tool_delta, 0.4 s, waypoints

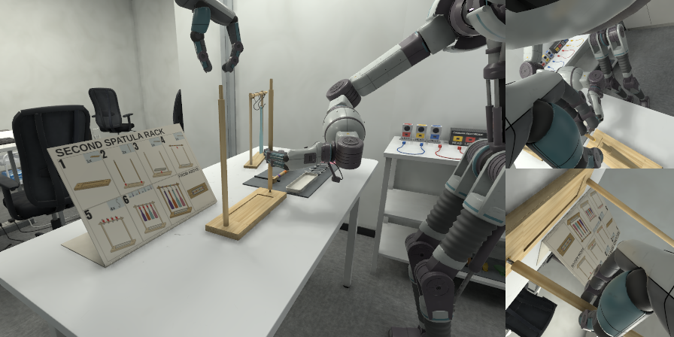R 65 260 969, -71 1 70, -70 2 -71, 10, tips 21 41 153, 30 72 154, 6 72 154. L -82 -27 728, 0 100 2, -89 1 -45, 29, tips 21 -33 153, 34 -83 154, 9 -83 154. Base. Camera 420, 0 30 95, 100 1 0

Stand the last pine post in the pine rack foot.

R509500500500500500490t502521493i500487495m501490495 L500500500500500500499t501500501i500499500m500500500 B500500500
